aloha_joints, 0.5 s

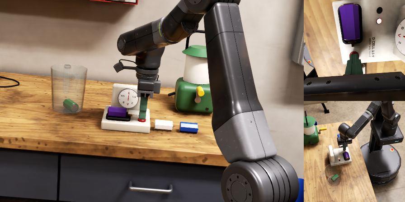R joints 57 38 74 0 68 -57, 300 -491 49, 0 -1 -100, 1 -100 1, 0. Torso joints 402. Camera 336 826 490, -4 -96 -29, -99 2 10
[0.994, 0.659, 1.292, -0.003, 1.183, -1.002, 0.00, 0.402]

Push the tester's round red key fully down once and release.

[0.994, 0.577, 1.156, -0.002, 1.408, -1.002, 0.34, 0.402]
